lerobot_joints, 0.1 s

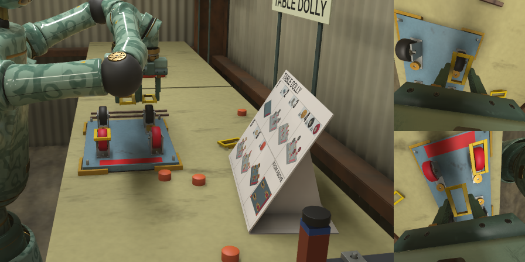R joints 110 17 -74 106 -130 133 133, 444 -27 154, 0 1 -100, -100 1 0, 42. L joints 130 29 -107 101 140 -98 7, 516 117 116, 0 0 -100, 100 -1 0, 42. Torso joints 191. Base. Camera 394 -1287 495, 18 93 -33, 98 -19 2
{"right_j1.pos": 109.9, "right_j2.pos": 16.8, "right_j3.pos": -73.5, "right_j4.pos": 106.4, "right_j5.pos": -130.3, "right_j6.pos": 133.5, "right_j7.pos": 132.7, "right_grip.pos": 38, "left_j1.pos": 129.7, "left_j2.pos": 29.4, "left_j3.pos": -107.2, "left_j4.pos": 101.4, "left_j5.pos": 139.6, "left_j6.pos": -97.9, "left_j7.pos": 6.9, "left_grip.pos": 38, "t1.pos": 191.5, "forward.pos": 0.0, "left.pos": 0.0, "turn_left.pos": 0.0}

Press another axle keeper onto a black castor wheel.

{"right_j1.pos": 110.2, "right_j2.pos": 16.9, "right_j3.pos": -71.8, "right_j4.pos": 110.0, "right_j5.pos": -129.1, "right_j6.pos": 135.2, "right_j7.pos": 135.4, "right_grip.pos": 29, "left_j1.pos": 129.8, "left_j2.pos": 29.4, "left_j3.pos": -107.2, "left_j4.pos": 101.4, "left_j5.pos": 139.7, "left_j6.pos": -97.9, "left_j7.pos": 6.9, "left_grip.pos": 29, "t1.pos": 191.4, "forward.pos": 0.0, "left.pos": 0.0, "turn_left.pos": 0.0}
